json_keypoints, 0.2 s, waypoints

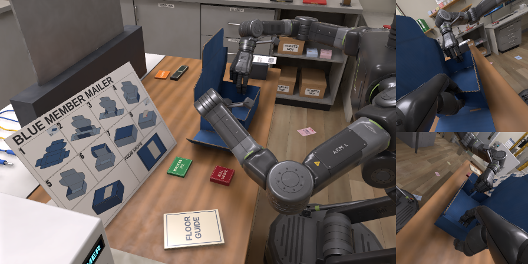R 463 -122 64, 0 -3 -100, 5 100 -3, 32, tips 15 24 124, 24 72 126, 6 72 125, -10 40 66, -22 39 59. L 465 108 44, -17 -26 -95, -21 95 -22, 0, tips 10 -46 123, 16 -56 126, 7 -45 62, -11 -42 55, -22 -42 51. Base. Camera 300 948 637, 25 -77 -59, -95 -31 0
{"right": {"points": [463.0, -118.2, 184.2, 461.7, -148.4, 65.1, 464.3, -96.2, 63.4], "thumb": [15.0, 24.4, 124.4], "index": [23.9, 71.8, 125.6], "middle": [6.2, 71.8, 125.2], "ring": [-9.9, 39.9, 66.0], "little": [-21.7, 39.0, 59.2]}, "left": {"points": [484.7, 139.3, 157.9, 462.4, 118.0, 41.5, 466.6, 99.0, 45.9], "thumb": [9.7, -46.2, 122.6], "index": [16.5, -56.1, 125.6], "middle": [6.5, -45.4, 62.5], "ring": [-10.5, -41.8, 55.5], "little": [-21.8, -41.5, 51.3]}, "base": [0.0, 0.0, 0.000]}

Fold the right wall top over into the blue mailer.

{"right": {"points": [464.2, -119.2, 170.7, 462.7, -146.0, 51.9, 464.8, -104.2, 49.9], "thumb": [16.0, 30.4, 123.3], "index": [22.9, 65.8, 124.7], "middle": [6.2, 66.8, 124.3], "ring": [-9.9, 39.9, 63.9], "little": [-20.7, 39.1, 57.7]}, "left": {"points": [488.0, 139.8, 143.2, 461.1, 119.8, 27.5, 465.4, 100.7, 31.5], "thumb": [17.2, -59.0, 117.3], "index": [19.2, -37.8, 118.1], "middle": [6.5, -45.4, 62.3], "ring": [-10.3, -42.4, 56.0], "little": [-21.2, -41.1, 51.6]}, "base": [0.0, -0.1, 0.000]}
